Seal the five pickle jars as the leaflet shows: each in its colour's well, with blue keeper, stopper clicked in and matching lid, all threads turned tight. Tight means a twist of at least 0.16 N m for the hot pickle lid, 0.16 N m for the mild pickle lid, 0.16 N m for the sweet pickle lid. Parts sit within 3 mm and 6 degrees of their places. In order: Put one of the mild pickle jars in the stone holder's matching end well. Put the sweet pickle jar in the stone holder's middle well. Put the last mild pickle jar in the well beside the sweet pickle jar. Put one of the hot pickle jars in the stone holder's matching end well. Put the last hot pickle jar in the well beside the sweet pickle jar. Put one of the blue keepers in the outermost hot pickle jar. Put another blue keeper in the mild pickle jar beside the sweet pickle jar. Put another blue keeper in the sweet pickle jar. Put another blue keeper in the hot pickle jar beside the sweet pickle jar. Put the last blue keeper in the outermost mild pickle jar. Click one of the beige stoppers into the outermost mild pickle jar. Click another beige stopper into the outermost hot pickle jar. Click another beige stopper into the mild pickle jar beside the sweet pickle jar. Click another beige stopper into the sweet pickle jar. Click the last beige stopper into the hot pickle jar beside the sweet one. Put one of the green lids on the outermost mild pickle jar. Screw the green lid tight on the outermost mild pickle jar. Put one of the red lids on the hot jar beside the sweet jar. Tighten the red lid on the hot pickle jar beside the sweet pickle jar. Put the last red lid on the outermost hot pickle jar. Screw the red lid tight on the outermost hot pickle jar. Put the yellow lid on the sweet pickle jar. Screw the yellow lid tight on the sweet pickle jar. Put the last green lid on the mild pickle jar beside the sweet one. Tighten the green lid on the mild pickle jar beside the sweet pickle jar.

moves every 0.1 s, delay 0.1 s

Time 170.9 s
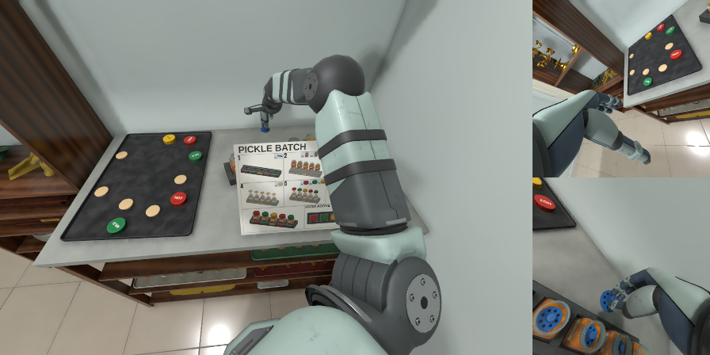C549 R504614419500600500487500599005t512531605i521549606m505547605r492535550e529537331 L405579259500600501563500422081t513510603i518411604m503411605r489410602e405527176 E461549

R558499508500511499500
R557499507500512500500t502506498i498495498
R556499507500512500500
R553498507500511500500
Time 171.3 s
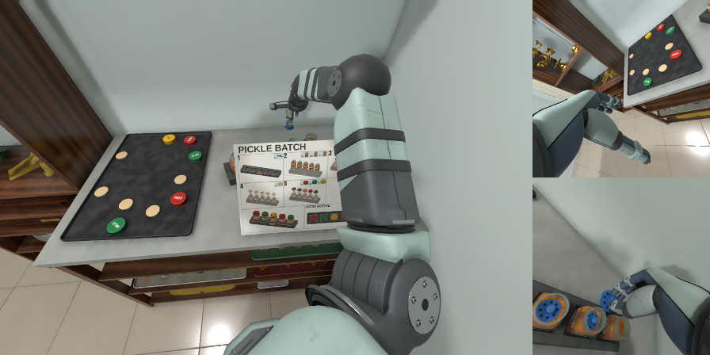C549 R528614422500600500504500600005t512531605i520549606m505547605r492535550e539537332 L405579259500600501563500422081t513510603i518411604m503411605r489410602e405527176 E461549

R546499506500509500500
R535499505501507500500
R523499503501504499500
R511499500500502499500
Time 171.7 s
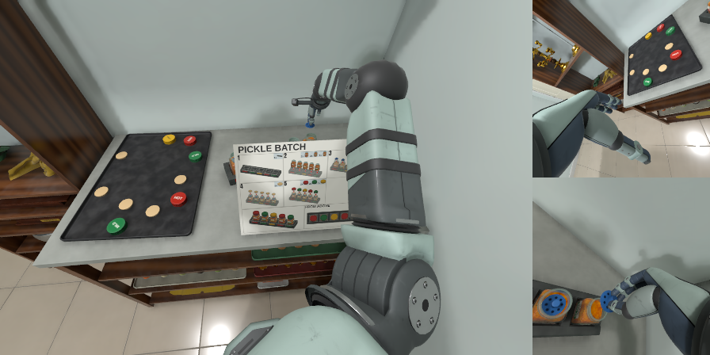C549 R547614425500600500517500599005t513531605i520549606m505547605r492535550e546540333 L405579259500600501563500422081t513510603i518411604m503411605r489410602e405527176 E461549

R503499499500501500500
hold
hold
hold
